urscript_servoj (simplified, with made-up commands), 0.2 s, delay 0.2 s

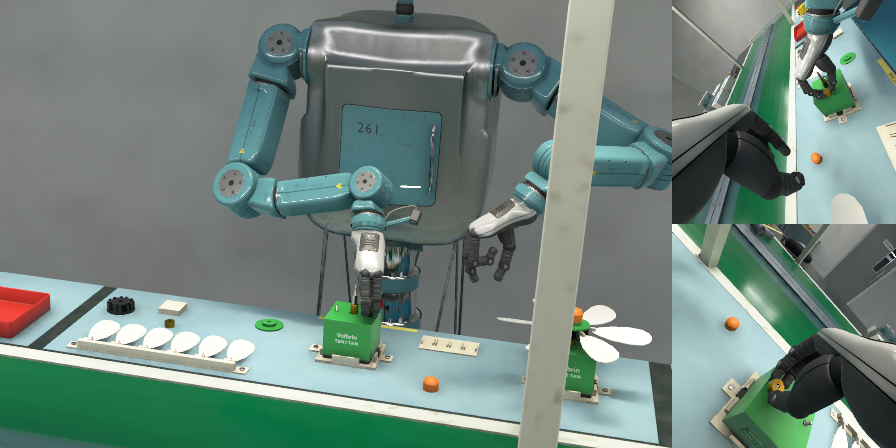R joints 37 11 -75 110 0 -93 69, 372 28 99, -1 1 -100, 99 13 -1, 11, tips 14 34 124, 24 60 125, 7 59 124. L joints 35 63 -38 119 80 -62 -21, 407 231 204, 1 0 -100, -47 88 0, 16, tips 15 -25 124, 16 -68 125, 7 -44 74. Torso joints 349. Base. Camera 2046 339 810, -93 -21 -31, -24 97 5
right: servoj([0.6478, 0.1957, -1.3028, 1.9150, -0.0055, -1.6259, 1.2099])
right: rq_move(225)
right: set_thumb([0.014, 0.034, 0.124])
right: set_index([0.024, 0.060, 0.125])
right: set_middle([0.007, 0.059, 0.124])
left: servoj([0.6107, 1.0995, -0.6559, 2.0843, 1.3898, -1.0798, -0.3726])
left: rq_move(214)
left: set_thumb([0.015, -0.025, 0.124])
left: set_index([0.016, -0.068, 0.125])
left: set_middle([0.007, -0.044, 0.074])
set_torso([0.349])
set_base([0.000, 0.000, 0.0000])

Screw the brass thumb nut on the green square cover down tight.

right: servoj([0.5513, -0.0798, -1.2028, 1.6647, -0.2646, -2.0030, 1.6199])
right: rq_move(255)
right: set_thumb([0.017, 0.046, 0.120])
right: set_index([0.023, 0.055, 0.123])
right: set_middle([0.006, 0.055, 0.122])
left: servoj([0.6114, 1.0973, -0.6570, 2.0833, 1.3880, -1.0806, -0.3719])
left: rq_move(215)
left: set_index([0.015, -0.068, 0.125])
set_base([0.000, 0.000, -0.0001])
